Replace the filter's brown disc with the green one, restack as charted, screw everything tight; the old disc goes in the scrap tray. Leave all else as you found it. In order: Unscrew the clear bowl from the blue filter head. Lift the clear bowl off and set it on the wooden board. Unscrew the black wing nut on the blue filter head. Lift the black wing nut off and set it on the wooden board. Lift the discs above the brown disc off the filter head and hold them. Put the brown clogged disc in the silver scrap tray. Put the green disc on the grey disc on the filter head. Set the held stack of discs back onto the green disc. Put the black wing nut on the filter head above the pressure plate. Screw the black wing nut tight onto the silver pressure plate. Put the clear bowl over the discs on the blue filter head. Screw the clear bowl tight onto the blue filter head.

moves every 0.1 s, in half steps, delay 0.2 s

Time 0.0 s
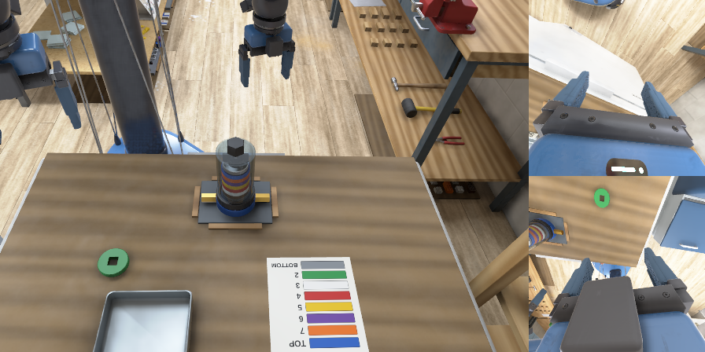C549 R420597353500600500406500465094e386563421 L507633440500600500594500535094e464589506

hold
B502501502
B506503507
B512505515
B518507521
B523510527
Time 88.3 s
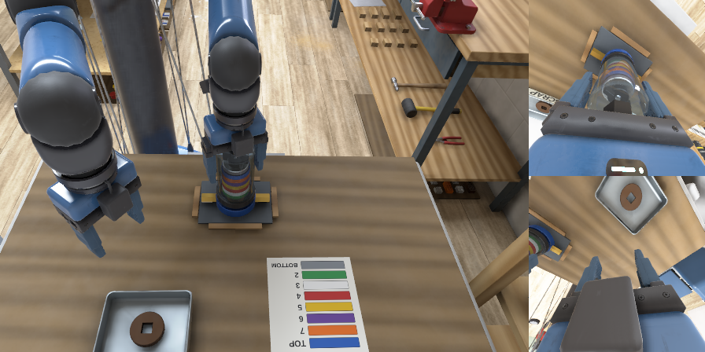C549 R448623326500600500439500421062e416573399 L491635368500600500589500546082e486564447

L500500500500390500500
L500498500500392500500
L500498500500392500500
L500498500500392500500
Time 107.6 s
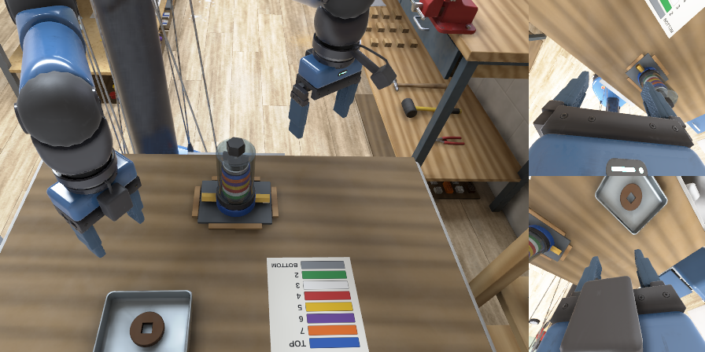C549 R448623326500600500439500421062e416573399 L528610376500600500417500445094e502564450

hold
hold
hold
hold
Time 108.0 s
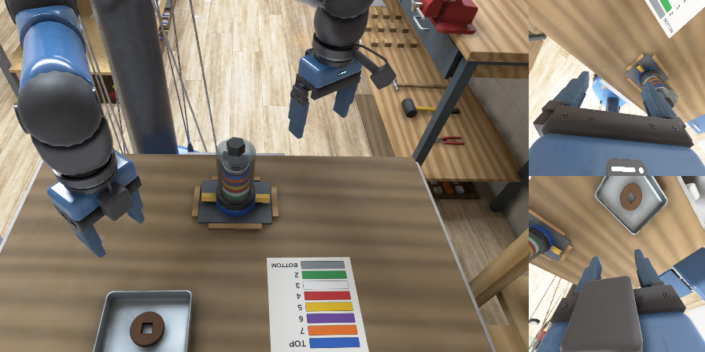C549 R448623326500600500439500421062e416573399 L528610376500600500417500445094e502564450

hold
hold
hold
hold
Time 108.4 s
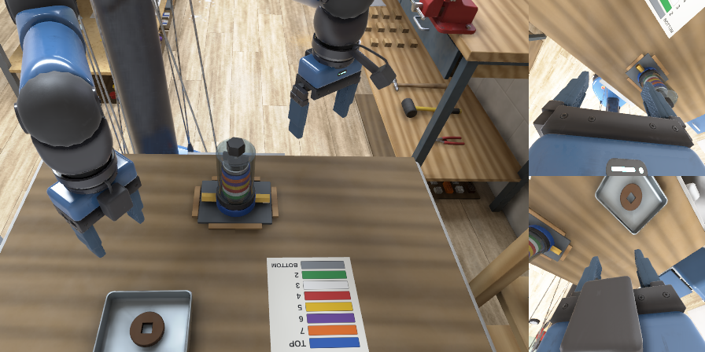C549 R448623326500600500439500421062e416573399 L528610376500600500417500445094e502564450

done
